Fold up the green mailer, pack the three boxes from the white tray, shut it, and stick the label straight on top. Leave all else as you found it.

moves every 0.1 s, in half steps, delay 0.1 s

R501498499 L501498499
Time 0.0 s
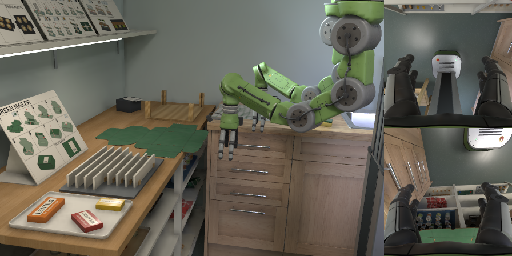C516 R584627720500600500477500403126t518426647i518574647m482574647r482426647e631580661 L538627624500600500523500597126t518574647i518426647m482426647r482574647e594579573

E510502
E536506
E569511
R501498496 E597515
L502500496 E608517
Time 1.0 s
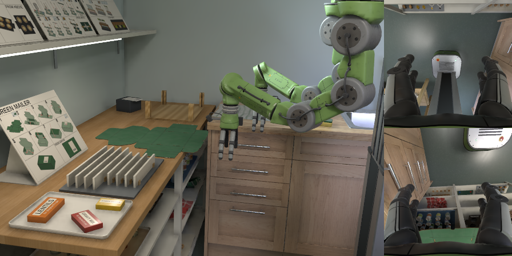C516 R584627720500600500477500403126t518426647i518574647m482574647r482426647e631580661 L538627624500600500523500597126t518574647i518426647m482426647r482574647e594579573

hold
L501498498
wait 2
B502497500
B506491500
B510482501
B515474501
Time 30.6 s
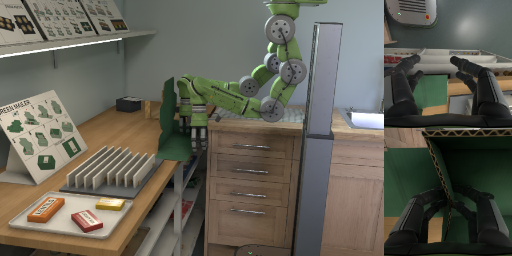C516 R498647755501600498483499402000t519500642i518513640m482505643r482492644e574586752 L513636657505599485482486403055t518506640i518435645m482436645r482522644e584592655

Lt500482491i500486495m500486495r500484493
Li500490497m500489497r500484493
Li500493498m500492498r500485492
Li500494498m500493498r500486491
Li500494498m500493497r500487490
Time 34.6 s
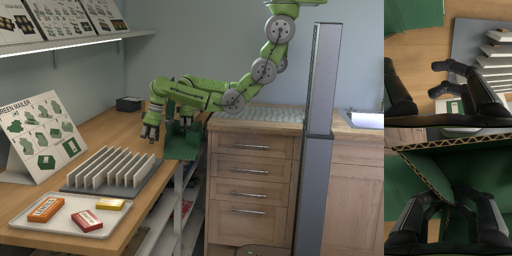C516 R499647755501600499483499401000t518498643i518513640m482504642r482490644e575586752 L458637667478597490484486402069t518482616i518397628m482396628r482479597e545586661

L564502511
L559506526
L555506539i500499499
L551508547i500497497
L547512549i500495496
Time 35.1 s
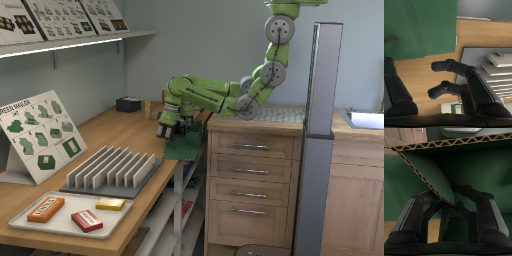C516 R499647755501600499483499401000t518498643i518513640m482504642r482490644e575586752 L474637673477597490484486402068t518482616i518398630m482396628r482479597e560592660

L534510556i500494495
L517506562
L491502563i500500499m500491491
L471498557i500503503m500490490
L475500536i500501501m500491491
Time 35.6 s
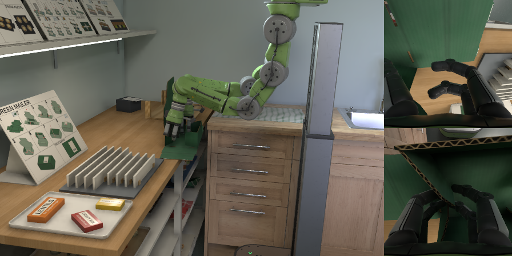C516 R499647755500600499483499401000t518498642i518513640m482504642r482490644e575586752 L477639688477597490484486402070t518482616i518396628m482397628r482479597e561592665

L492498510m500495496
L513486477
L529472453m500497497
L527460443m500502502
L512452440i500499499m500506506
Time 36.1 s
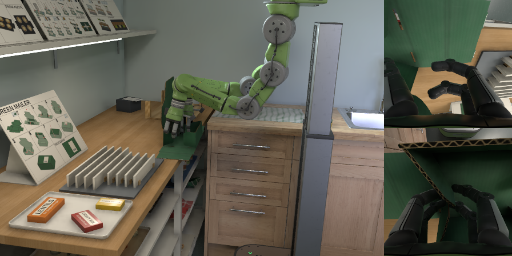C516 R498647755500600499483499402000t518499642i518514640m482503642r482489644e575586752 L480635684477597490484486402069t518482616i518397629m482392624r482479597e563592663

L503462426498500492500m500509509
L503482407497500484500m500504504
L507498398498500482500m500501500
L511510397501500484500m500498498
L518528402507500486500
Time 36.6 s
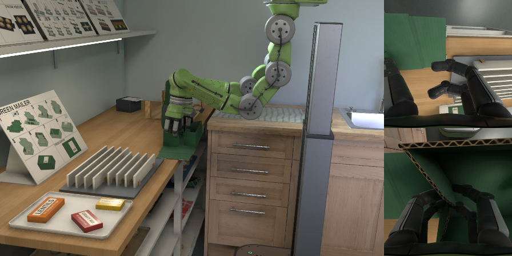C516 R498647755500600499483499402000t518499642i518514640m482503642r482489644e575586752 L482629662486599490482488402069t518482616i518397629m482399630r482479597e563591658

L523542407512500487500
L526550411514500487500
L526550413514500489500
L526550413514500489500
L525548417512500489500
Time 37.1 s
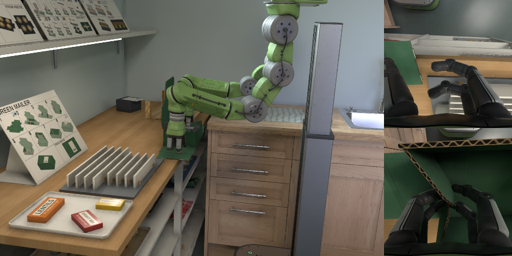C516 R498647755500600499483499402000t518499642i518514640m482503642r482489644e575586752 L488640639497600502481502402069t518482616i518397629m482397628r482479597e564592651

L518534441509500492500
L510518469505500497500
L504506491
hold
hold
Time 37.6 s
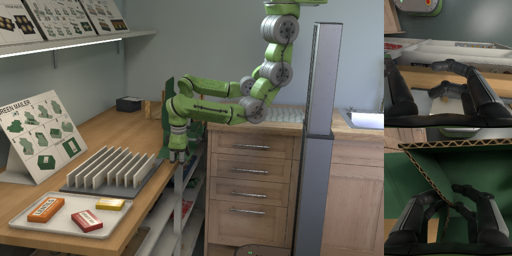C516 R498647755500600499483499402000t518499642i518514640m482503642r482489644e575586752 L491647628502600509481509402069t518482616i518397629m482397628r482479597e563592647

hold
L507524505
L514552507500496500500
L519564514
L517558521500496500500
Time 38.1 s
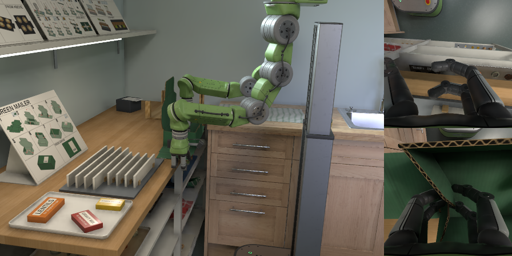C516 R498647755500600499483499402000t518499642i518514640m482503642r482489644e575586752 L493653629502600509483509402069t518482616i518397629m482397628r482479597e564593647

L516546537
L513530552
L512506559
L508480556
L503452532
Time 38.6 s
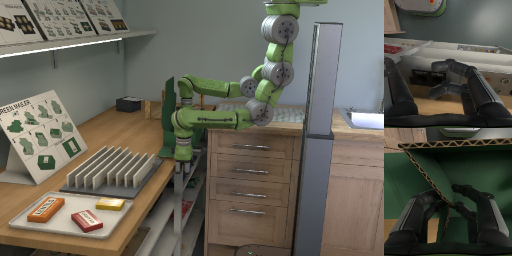C516 R498647755500600499483499402000t518499642i518514640m482503642r482489644e575586752 L497661640502600508484509402069t518482616i518397629m482397629r482479597e570595651

L495430507504500501500m500499499
L491422504507500503500m500498498
L485424517511500504500m500499498
L483432536511500506500m500499499
L481438547512500508500
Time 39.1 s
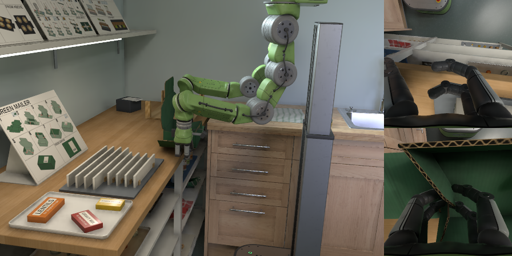C516 R498647755500600499483499402000t518499642i518514640m482503642r482489644e575586752 L495643645499599513483513402069t518482616i518397629m482398629r482479597e570593651

R508518498 L481446557512500508500m500497497
R508512498 L480452561514500507500m500495495
R508502498 L482460561512502508500m500494494
R508494498 L488468558510502510500
R508494498 L493472555509502512500m500498499
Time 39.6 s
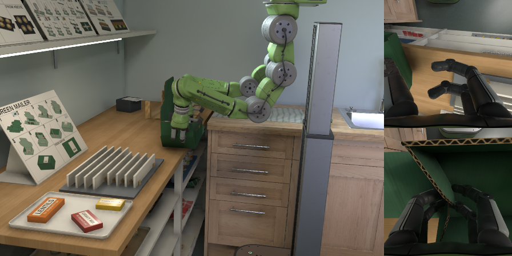C516 R499647754501600499483499401000t518499643i518514641m482503642r482489645e575586752 L489630662491597523481521404069t518482616i518397629m482395626r482479597e569592653

Rm500493497 L496474556509500512500m500501502
Rm500490496 L494476557507500513500m500504505
R504502499m500487494 L493478553506500511500m500506506
Rm500486493 L495486534504500507500i500496496m500504504
Rm500485491 L499494513503500503500i500495495m500500499
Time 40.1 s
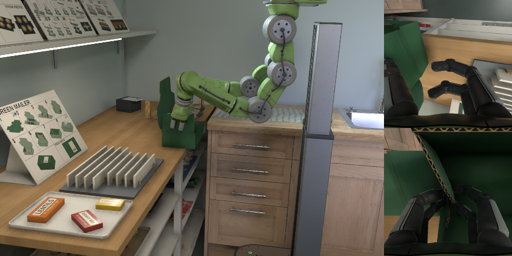C516 R499646754501600499483499402000t518499643i518513641m482504643r482489645e575586752 L487625674482594528479525405068t518482616i518397629m482399630r482479597e571593655

R502504500m500485491 L500500502m500498498
Lm500496496
Rm500494497 Lt500510512i500534519m500521512r500512525
Rm500490495 Lt500543529i500592512m500567515r500551549
Rm500487493 Lt500547527i500593506r500545542
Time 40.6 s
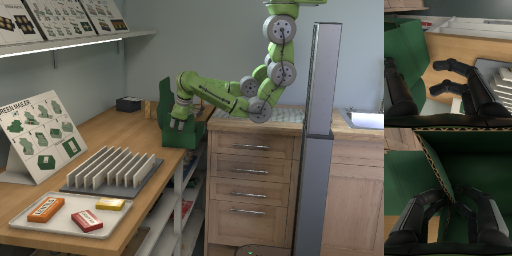C516 R499646754501600499483499401000t518499643i518513641m482504643r482490645e575586752 L487625675481594529479525406061t518487623i518410638m482409638r482482610e571593655

Rm500485492 Lt500538516i500554497m500549501r500543524
Rm500485491 Lt500518504i500503501m500524495r500522506
Lt500509502i500485506m500514496
Lt500502500i500486504
Lt500500499i500490502m500496502
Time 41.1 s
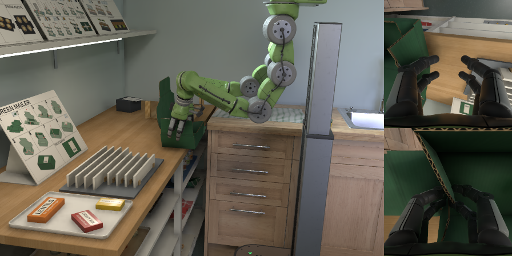C516 R499646754501600499483499402000t518499643i518513641m482504642r482490645e575586752 L487625675481594529479525406045t518534647i518473646m482476644r482532646e571593655

L501498504500502500500i500493501m500492503
L491498526502506498500m500491503
L484496548503510495500i500497500
L490496559503508495500
L504496558503504495500
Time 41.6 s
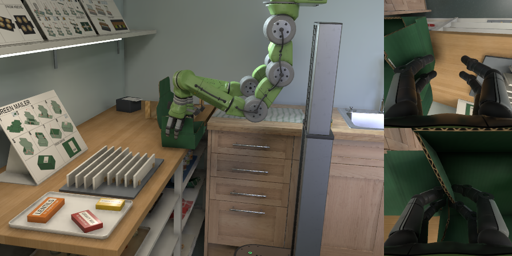C516 R499646754501600499483499402000t518499643i518513641m482504642r482489645e575586752 L485624682485594531475527407052t518533646i518464647m482468647r482533646e567592656

L512496557503502495500i500501500
R502506500 L514498554505502495500
R502518500 L513498552507502494500i500501500
R502532500 L511500551509500494500
R502530502 L510502547509500494500
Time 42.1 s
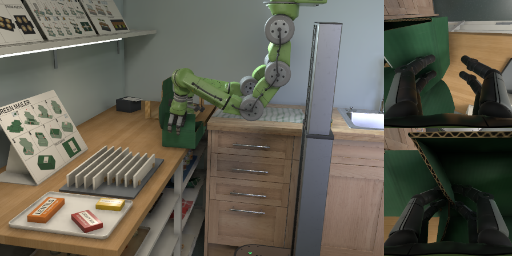C516 R499647754501600499483499402000t518499643i518513641m482504642r482490644e575586752 L488624697490593536475532409046t518533646i518471646m482468647r482533646e564592659

Rm500493498 L510508545509502492500
Rm500488496 L507516542509502492500i500492501
L504522538509502494500i500490501
L502526528507500496500i500489502
Rm500486494 L502526518505500497500i500491501
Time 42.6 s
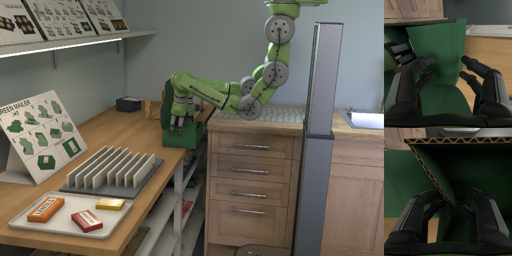C516 R499647754501600499483499402000t518499642i518513640m482505643r482491644e575586752 L490627706496591542475540412048t518533646i518469646m482467647r482533646e563592660

Rm500485492 L500518508i500493501
Li500496501
L498504502i500498501
Li500500501
Lt500497500m500503500
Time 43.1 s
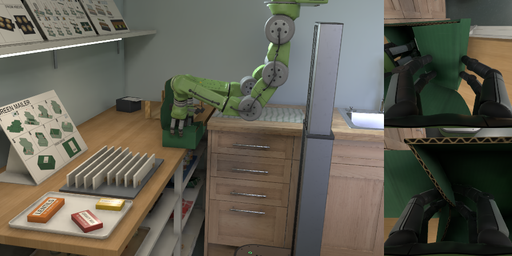C516 R499647754501600499483499402000t518499642i518513640m482505642r482490644e575586752 L490629707497590544476542413055t518533646i518462647m482467647r482533646e563592660

L499510504497500503500t500500501i500504500m500505500
L499520506491498504500i500505500
L500526508482498504500t500501500m500505500
R504520501 L499530506475496505500i500505500m500505500
R502510502 L499532504471496506500i500500499m500505500
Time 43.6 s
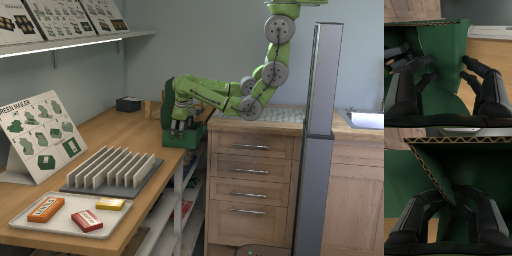C516 R499647754501600499483499402000t518499642i518513640m482505642r482490644e575586752 L490634708494594534476532408052t518534647i518465647m482473647r482534646e564593662

R502500502 L498536502471496506500t500493499i500509499m500508498r500491499
R502498502 L498534500471496506500m500508498
L502530500471496506500t500493499i500508499m500508498r500491499
L504526499475496505500t500495499i500505499r500493499
L504524497478496505500t500492498i500508498m500508498r500490498
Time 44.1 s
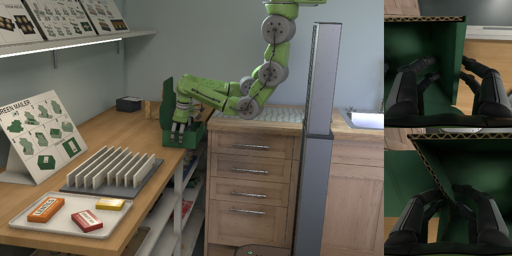C516 R499647754502600499483499401000t518499643i518513641m482504642r482490645e575586752 L489641708488599512478509403038t518528646i518474646m482480645r482528646e564593665

L503516495486498503500t500492498i500508498m500509498r500489497
L501510494492500502500t500491498i500509498m500509498r500488497
L501506494t500492499i500508499m500509499r500488498
L501502494t500492499i500508499m500510498r500488498
L501502494t500492498i500508498m500511497r500487497
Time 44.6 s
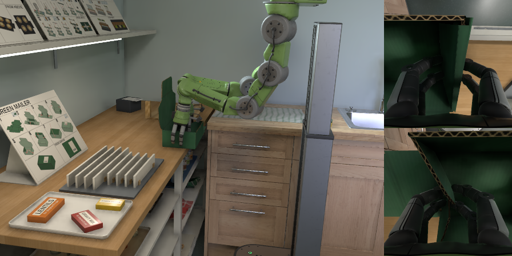C516 R499646754501600499483499401000t518499643i518513641m482504642r482490645e575586752 L489644706486599503479500402022t518520645i518483644m482486644r482521644e564592667

L501504494t500492498i500510497m500514495r500487497
L501504494t500492497i500512495m500516494r500486496
Lt500491497i500513494m500517493r500486495
Li500514494m500518493r500485495
Lt500491496r500484494
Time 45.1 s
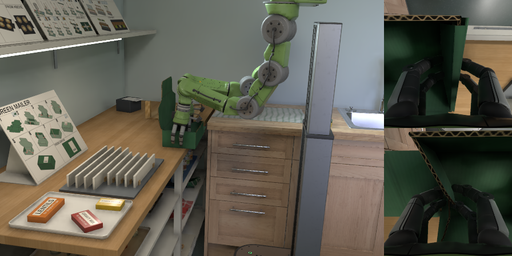C516 R499646754501600499483499402000t518499643i518513641m482504642r482490645e575586752 L489644705486599503479500402016t518518645i518485643m482488644r482519644e564593666

Lt500490496i500512495m500516493r500484494
Lr500483493
Lt500487496i500511496m500515494r500481493
Li500512495m500516493r500480492
Lt500487495i500513494m500517492r500479492
Lt500486494i500515492m500519490r500478490
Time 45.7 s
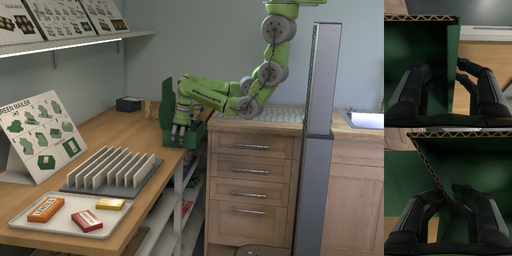C516 R499646754501600499483499401000t518499643i518513641m482504642r482490645e575586752 L489644705486599502479499402004t518513644i518493641m482494643r482514643e564593666

L502502502500500498500i500516492r500477490
L502508502496498493500t500485493i500517491m500521489r500476489
L500518502493498485500t500488494i500514492m500517491r500480491
L500526500490500482500t500490496i500511495m500514494r500483494
L500532500490500482500t500491496i500507497m500514493r500485494
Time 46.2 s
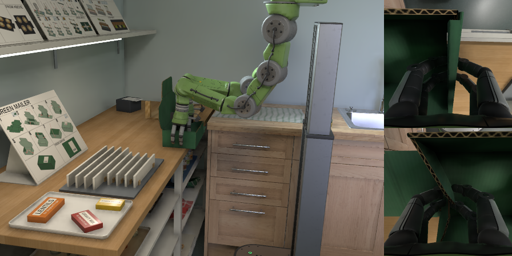C516 R499646754501600499483499401000t518499643i518513641m482504642r482489645e575586752 L489645705493600498480496402004t518513644i518493641m482494642r482514643e560591669

L500532500493500485500t500492497i500505498m500512495r500487496
L502528498t500493497i500503499m500510496r500488496
Lt500493498i500502500m500509497r500488497
Li500502500m500508497r500489497
Lt500494498i500502500m500508497
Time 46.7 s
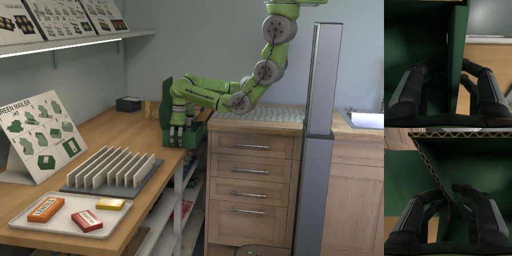C516 R499647754501600499483499402000t518499643i518513641m482504642r482490645e575586752 L488647705498600495479494402005t518514644i518493641m482494642r482514644e556589671

Li500502500r500490497
Lm500508498
R500502500 Lt500495498
Lt500496499i500502500m500506499r500493498
L505506497503500497500t500499500i500501500m500502499r500498500
L505498497505500497500t500501500i500499500m500500499r500501500
L503492495507498496500t500501500m500499499r500501500
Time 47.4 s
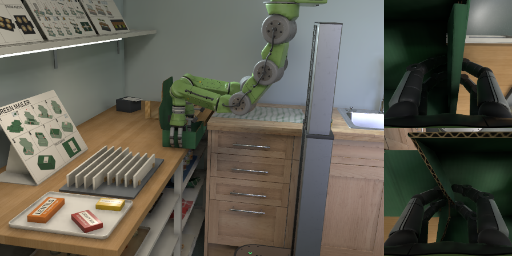C516 R499647754502600498483499402000t518499643i518513641m482504642r482490645e575586752 L489647705499600496479496402006t518514644i518492642m482493643r482515644e557589670

L501486496508498498500t500502500i500498500m500499500r500502500
Lt500502500i500498500m500498500r500502500
L502488498t500503500i500497500m500498500r500503500
L502464498t500501500r500501500
R502502500 L502434500r500499500
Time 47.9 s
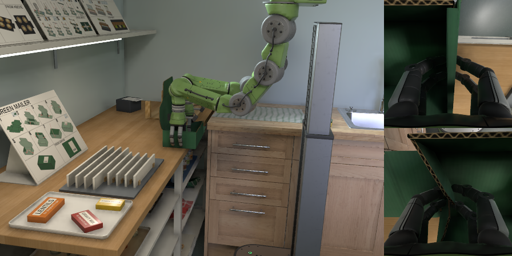C516 R499647754502600499483499401000t518499643i518513641m482504643r482490645e575586752 L489644704500600500479500402013t518518644i518489642m482490643r482518644e557590669

L502418500r500499500
L502418498500502500500t500501500i500496501m500494501r500501500
L498436480500508498500t500503502i500493503m500491503r500503502
L495458466500514498500t500504502i500492504m500490503r500504502
L496480472t500504502i500493503m500492503r500504502
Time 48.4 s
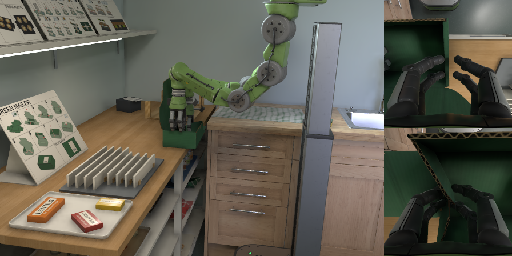C516 R499647754502600498483499401000t518499643i518513641m482504643r482490645e575586752 L488626702500600500476500403020t518519645i518483644m482484645r482519645e555586669

L498492488498504500500m500495501
hold
Lt500501500i500498500r500501500
hold
hold
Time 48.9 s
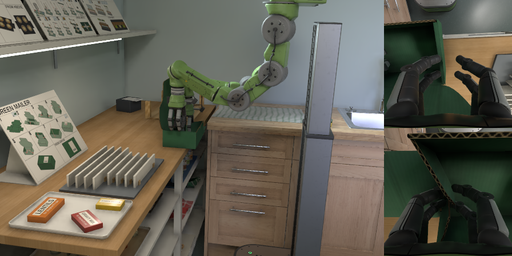C516 R499647754502600499483499401000t518499643i518513641m482504643r482490645e575586752 L488625700500600500473500404029t518523647i518478646m482478646r482522646e555585669

hold
hold
L503498497
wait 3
L503508497502498500500
L507518494502496500500
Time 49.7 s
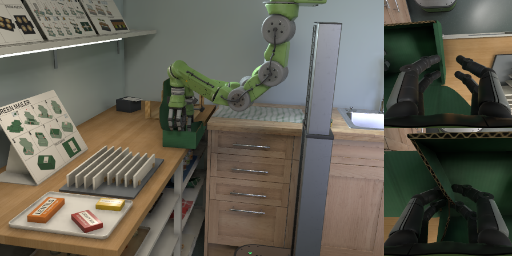C516 R499647754502600499483499401000t518499643i518513641m482504643r482490645e575586752 L488625699500600500473500404030t518523647i518477646m482477646r482523646e555585668

L507530496
L503536497500498500500
L502530500
L503528495i500496503m500498502
Li500494505m500497503
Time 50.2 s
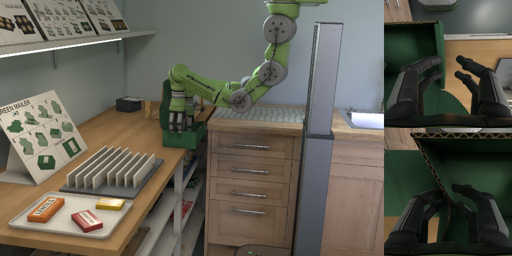C516 R500647754501600498483499402000t518499643i518514641m482504643r482490645e575586752 L488628700500600502475502403025t518523647i518482643m482480644r482523646e556587668

L503520493i500493506m500496503
L503490495496496499500i500491506m500495503
L505462503496494499500i500490506m500494503
L507456531499494504500m500498501
L511466561500494510500i500501499m500501499
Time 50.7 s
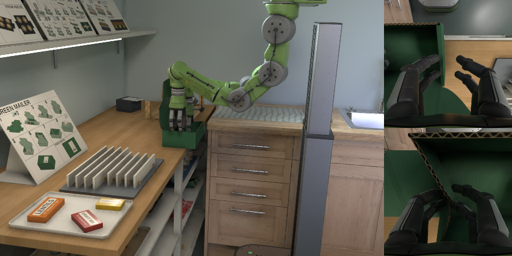C516 R499647754502600499483499402000t518499643i518513641m482504643r482490645e575586752 L488624700500600501478501403033t518523647i518474649m482475648r482523646e555585668

L515486579501494512500i500504498
L513496579502496510500
L510502557502498508500i500502499
L504500530i500501499
L504500509
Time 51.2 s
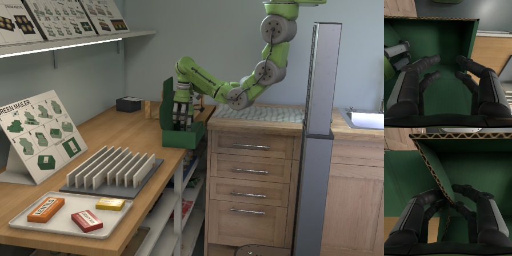C516 R499647754502600498483499402000t518499643i518514641m482504643r482490645e575586752 L491622717492600501481500402030t518523647i518477647m482477647r482523646e555585675

hold
hold
hold
Rt500506497i500492497m500497499r500508497 L491524508499500494500t500506500i500494500m500495500r500506500
Rt500499500i500499500m500499500r500501500 L483548518498500488500t500510500i500490500m500490500r500510500
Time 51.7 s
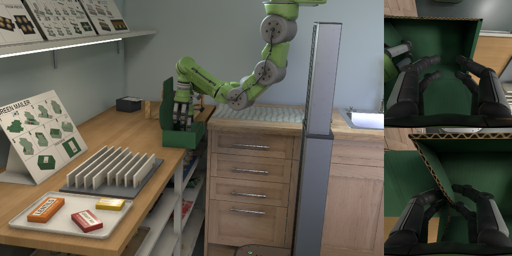C516 R499647754502600499483499402000t518499643i518514641m482505643r482490645e575586752 L490623718493600501481500402032t518524647i518476647m482476647r482524646e555585676

Ri500501500m500501500r500499500 L482562520499502488500
R502496502t500498500i500501500m500501500r500498500 L487564515500502492500r500506500
R503464503498500500500t500498500i500502500m500502500r500498500 L493564506
R503426505t500498500i500502500m500502500r500497500 L498564500500500500500
R506404511498502502500t500486502i500512503m500511502r500491501 L502566498
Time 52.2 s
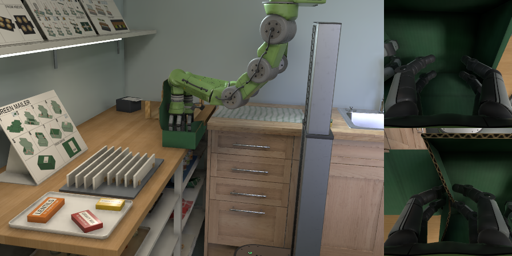C516 R499640755501600498483498402004t518495643i518516641m482507643r482487645e576585752 L487640722501600500480500402049t518533647i518467647m482467647r482533646e550585678

R514406517498502502500t500479503i500520505m500518503r500485501 L502562500
R526424537498502500500t500475503i500525505m500523503r500481501 L502538500
R538442555498502500500t500477501i500524502m500524501r500480500
R547458568498502500500t500481500i500520500m500520500r500483500 L503502493
R547470570i500511500m500513500 L501490487500500498500i500499501
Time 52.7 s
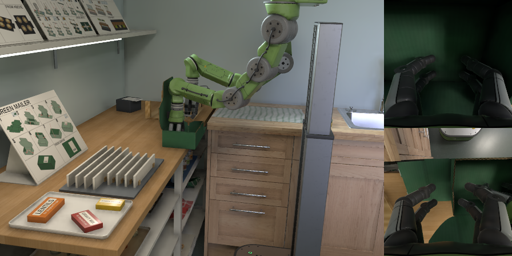C516 R506623764499600496481496402062t518466647i518544647m482533647r482466647e579581755 L487647722500600500480500402049t518533647i518468646m482468646r482533646e550586678

R537490551i500504500m500507500 L495488468
R524506528505500497500i500499500 L491490447
R517514515510500498500i500497500 L490498433
R517516511510500498500i500496500 L489498429
R517518511508500498500i500495500 L487498431
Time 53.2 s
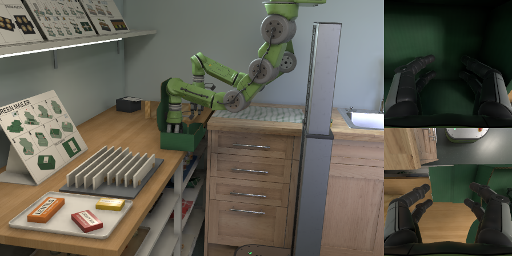C516 R513622775499600499481499402076t518457646i518549647m482542646r482458647e585581756 L484646711500600500480500402050t518533647i518467647m482467647r482533646e552587674

R515520513508500498500i500495500 L490500433
R515520515508500498500i500496500 L490500435
R515520515508500498500 L488500435
R515518513508500498500 L488498433
R515518513508500498500i500499500 L490500433
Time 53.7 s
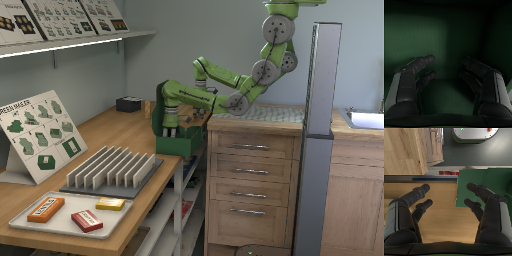C516 R517628778501600506481506402070t518457646i518544647m482542646r482458647e588583756 L481646694500600500480500402050t518533647i518467647m482467647r482533646e553589667

R517518513508500498500 L488498433
R517518513508500500500 L489498437
R517520513508500500500 L492498455
R515520515508500498500 L497500476
R515518515508500498500 L501508494
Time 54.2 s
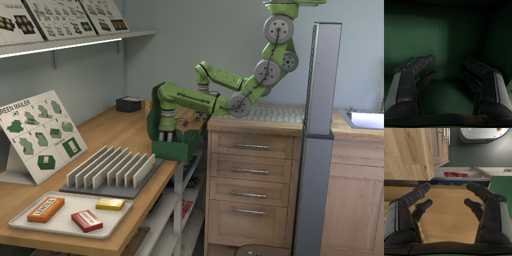C516 R520633782502599513481513403070t518457646i518543647m482542646r482458647e592585755 L478645679500600501480501402050t518533647i518467647m482467647r482533646e553589662

R513518514508500498500 L502514502
R510512510 L503518505
R507506505 L503518505
R502502502502500500500 L505520503i500499500
hold
